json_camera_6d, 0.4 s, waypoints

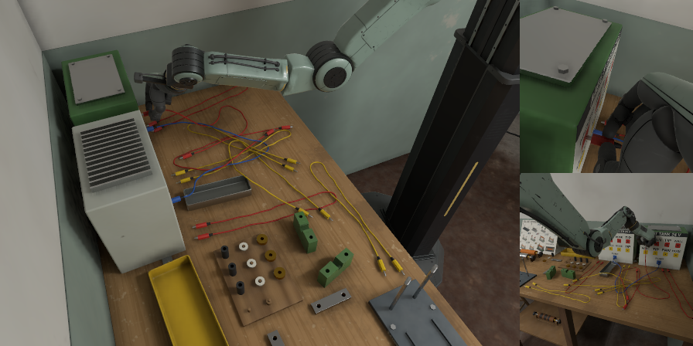R -302 -163 1046, -37 71 60, -33 -70 63, 0, tips 21 42 129, 25 67 131, 8 54 76, -14 52 67. Base. Camera 827, -1 -67 -74
{"arm": {"position": [-0.302, -0.163, 1.046], "rotation": [-0.869, -0.040, -0.493, -0.327, -0.701, 0.634], "gripper": 0.000, "thumb": [0.021, 0.042, 0.129], "index": [0.025, 0.067, 0.131], "middle": [0.008, 0.054, 0.076], "ring": [-0.014, 0.052, 0.067]}, "base": [0.000, 0.000, 0.000]}

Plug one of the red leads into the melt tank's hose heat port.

{"arm": {"position": [-0.308, -0.159, 1.044], "rotation": [-0.870, -0.039, -0.492, -0.327, -0.701, 0.634], "gripper": 0.000, "thumb": [0.026, 0.067, 0.114], "index": [0.030, 0.044, 0.115], "middle": [0.008, 0.054, 0.076], "ring": [-0.014, 0.051, 0.067]}, "base": [0.000, 0.000, 0.000]}
